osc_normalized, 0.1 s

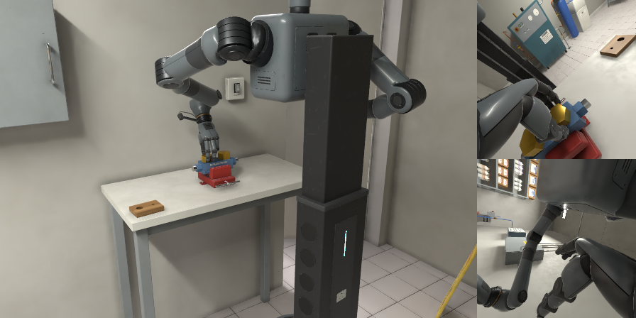R 277 -130 1229, 83 54 -12, -33 66 67, 96, tips 17 -13 122, 29 106 123, 6 107 125, -18 107 121. L 459 82 966, 0 0 -100, 98 -21 0, 45, tips 16 -16 124, 26 -77 125, 6 -77 125, -13 -40 66. Base. Camera -835 924 1420, 76 -59 -29, -62 -79 -1

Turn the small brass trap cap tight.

[0.000, 0.000, 0.000, 0.000, 0.000, 0.000, -1.00, 0.000, 0.000, 0.000, 0.000, 0.000, 0.000, 0.000, 0.000, 0.000, 0.000, 0.000, 0.000, 0.000, 0.000, 0.000, -0.003, 0.001, 0.317, 0.09, 0.000, 0.000, 0.000, 0.000, 0.000, 0.000, 0.000, 0.000, 0.000, 0.000, 0.000, 0.000, 0.000, 0.000, 0.000]
